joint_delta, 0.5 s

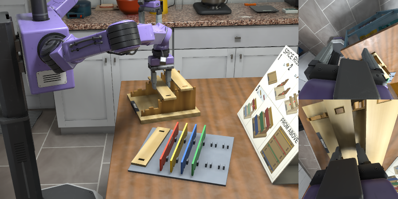R joints 124 51 54 112 -47 -90 -4, 468 -216 97, 0 0 -100, 99 -12 0, 48. L joints 126 29 60 72 87 110 -151, 584 193 241, 0 0 -100, 50 -87 0, 94. Torso joints 692. Base. Camera -86 -1545 689, 32 85 -41, 93 -36 -2

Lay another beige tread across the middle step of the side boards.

R489499495500484515496490 L499499500498500500499500 B500500500
